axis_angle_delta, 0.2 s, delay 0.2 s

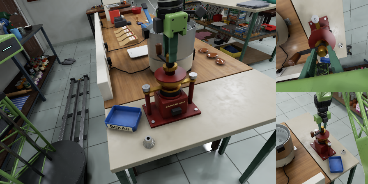R 862 -46 237, 0 0 -100, 21 -98 0, 33. Base. Camera 788 -480 461, -8 78 -62, 99 0 -13

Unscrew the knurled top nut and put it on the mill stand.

position: 0.0 0.0 0.0; rotation: -0.01 0.00 -1.00 2.5; gripper: 1.9
base: 0.0 0.0 0.0
